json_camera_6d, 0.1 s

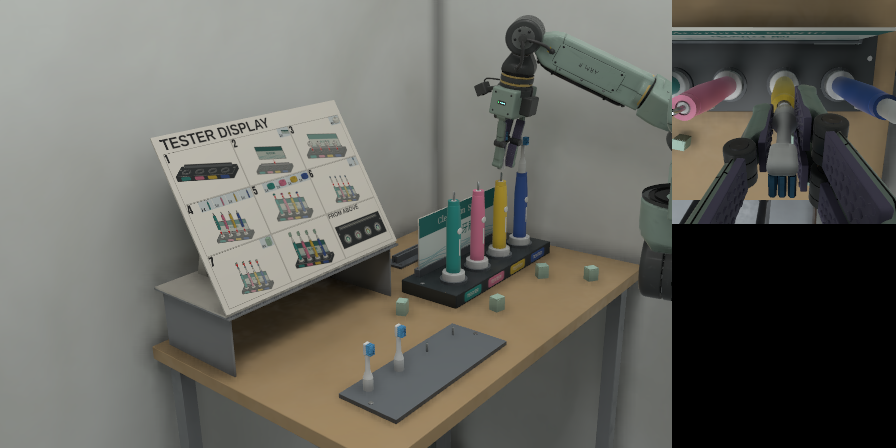R 337 -135 1475, -8 90 42, 68 -26 68, 14. Base. Camera 1442, -4 -95 -31
{"arm": {"position": [0.337, -0.135, 1.475], "rotation": [-0.727, -0.347, 0.593, 0.682, -0.259, 0.684], "gripper": 0.014}, "base": [0.000, 0.000, 0.000]}

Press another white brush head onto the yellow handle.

{"arm": {"position": [0.337, -0.132, 1.476], "rotation": [-0.725, -0.349, 0.594, 0.682, -0.247, 0.688], "gripper": 0.000}, "base": [0.000, 0.000, 0.000]}
